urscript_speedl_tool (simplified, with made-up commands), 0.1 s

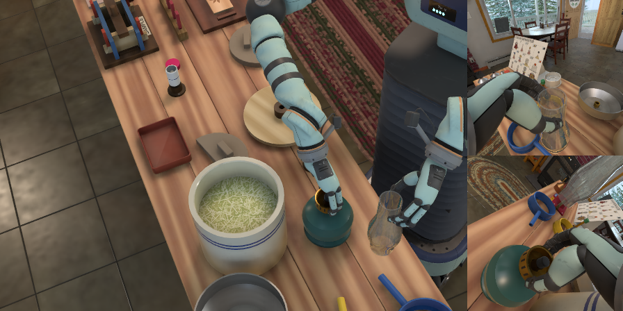R 79 1238 765, -2 100 1, 36 1 -93, 50, tips 13 8 104, 18 71 105, 3 71 105. L 183 1053 624, -64 77 2, 2 -1 100, 36, tips 13 -14 105, 18 -63 105, 3 -62 106. Base. Camera 1367, -8 81 58, 99 10 0

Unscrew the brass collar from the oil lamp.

right: speedl(in_tool([0.002, 0.000, -0.005, -0.03, 0.03, -1.67]), a=5)
right: rq_move(142)
right: set_thumb([0.000, 0.000, 0.000])
right: set_index([0.000, 0.000, 0.000])
right: set_middle([0.000, 0.000, 0.000])
left: speedl(in_tool([0.000, 0.000, 0.000, 0.00, 0.00, 0.00]), a=5)
left: rq_move(189)
left: set_thumb([0.000, 0.000, 0.000])
left: set_index([0.000, 0.000, 0.000])
left: set_middle([0.000, 0.000, 0.000])
set_base([0.000, 0.000, 0.00])
